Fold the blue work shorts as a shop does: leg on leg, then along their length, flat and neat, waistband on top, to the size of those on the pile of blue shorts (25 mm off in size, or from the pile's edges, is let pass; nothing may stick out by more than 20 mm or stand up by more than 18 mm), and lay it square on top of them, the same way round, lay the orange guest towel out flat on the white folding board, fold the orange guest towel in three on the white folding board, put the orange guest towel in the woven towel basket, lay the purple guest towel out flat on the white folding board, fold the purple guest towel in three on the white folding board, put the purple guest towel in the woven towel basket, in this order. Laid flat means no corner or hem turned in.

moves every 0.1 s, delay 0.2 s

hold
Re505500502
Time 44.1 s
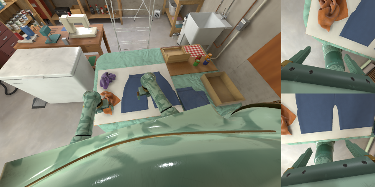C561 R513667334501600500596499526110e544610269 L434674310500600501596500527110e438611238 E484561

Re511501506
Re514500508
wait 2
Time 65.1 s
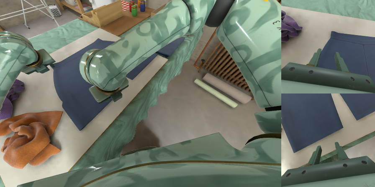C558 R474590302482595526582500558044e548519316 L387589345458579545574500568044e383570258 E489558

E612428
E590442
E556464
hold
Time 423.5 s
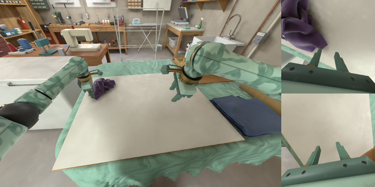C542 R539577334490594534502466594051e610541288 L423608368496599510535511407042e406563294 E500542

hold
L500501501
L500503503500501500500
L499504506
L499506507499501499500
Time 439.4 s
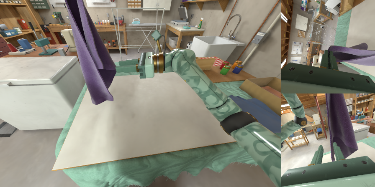C542 R480542335401514510510500599033e584574294 L453479351522543588500590456004e406518294 E500542

hold
hold
hold
hold
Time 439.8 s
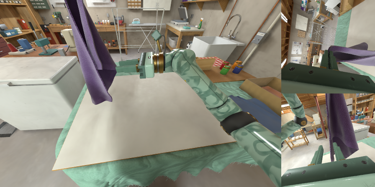C542 R480542335401514510510500599033e584574294 L453479351522543588500590456004e406518294 E500542

R498500500
R496500501500499500497
R494500503
R493501504500498501500
R491501504500497501500
R489501504500497501500
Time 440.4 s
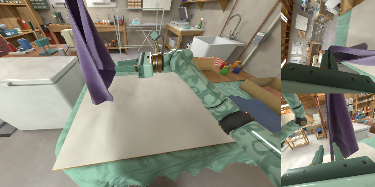C542 R479542335401514509509500600030e582574294 L453479351522543588500590456004e406518294 E500542

R487501504501497502500
R485500504500497502497
R485500503500498501500
R485500502
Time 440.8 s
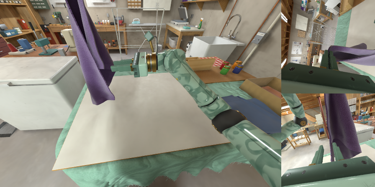C542 R474543338401511504504500600030e576574296 L453479351522543588500590456004e406518294 E500542

R486500502
R487500501500500500500
R490500500
R492499500
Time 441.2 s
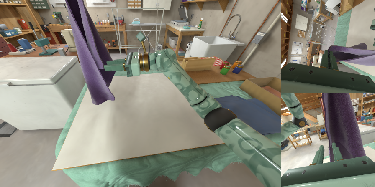C542 R468543339401511502502500600027e569573297 L453479351522543588500590456004e406518294 E500542

R493499500500500500500
R495500499
R497500499
hold
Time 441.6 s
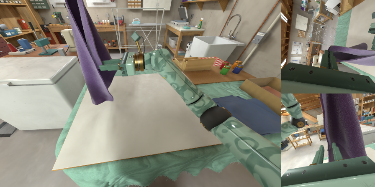C542 R463543339401511502502500600027e566573298 L453479351522543588500590456004e406518294 E500542

R500499499
hold
R501499499500500500490
hold
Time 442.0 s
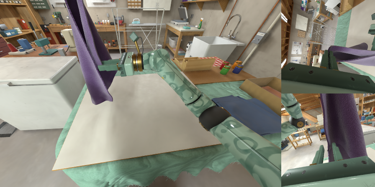C542 R462543339401511502502500600027e565573298 L453479351522543588500590456004e406518294 E500542

R499500500500500500493
hold
R499500500500500500495
R500499501500500500495
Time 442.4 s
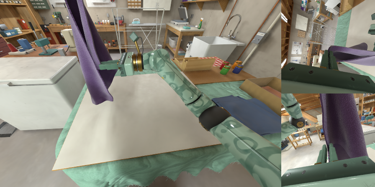C542 R462543339401511502502500600010e565573298 L453479351522543588500590456004e406518294 E500542

R500499501
hold
hold
hold
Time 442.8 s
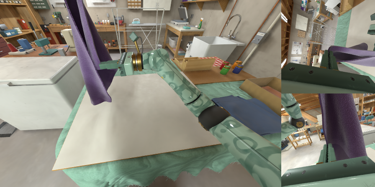C542 R462543340401511502502500600003e565573298 L453479351522543588500590456004e406518294 E500542

hold
hold
R500500499
hold
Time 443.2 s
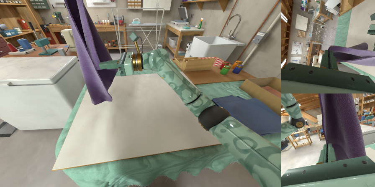C542 R462543340401511502502500600003e565573298 L453479351522543588500590456004e406518294 E500542

hold
hold
hold
hold
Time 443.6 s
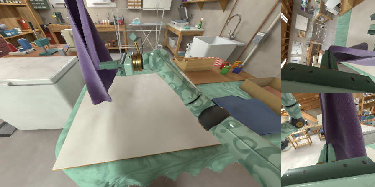C542 R462544340401511502502500600003e565573298 L453479351522543588500590456004e406518294 E500542

R505498501501500498500 L500500499
R511497502502500495500 L500501499500500500500
R513497502503500494500 L500501500
R513497502503499494500 L500501500
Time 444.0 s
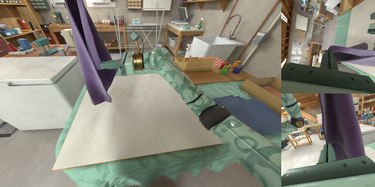C542 R463543340401512502502500600003e565572298 L453479351522543588500590456004e406518294 E500542

R513496503502499495500 L499501500499500500500
R513496503502500495500 L499501499
R514495503502500494500 L499501499
R514495502502499494500 L499501500500500500500
